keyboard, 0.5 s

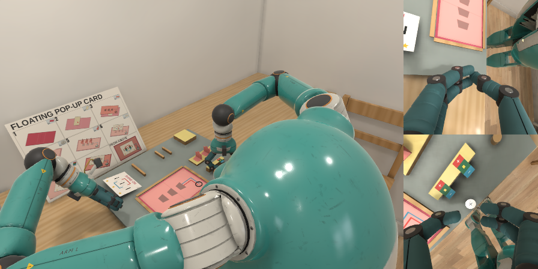R 63 640 731, 3 100 2, 100 -3 1, 28, tips 0 -23 130, 12 22 131, -12 22 131. L -268 582 521, 61 79 9, 64 -42 -64, 0, tips 0 7 145, 12 -3 146, -12 -3 146. Base. Camera 1528, -2 55 83, 100 3 0

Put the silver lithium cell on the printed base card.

R> d1 f30 w3 k1 x1
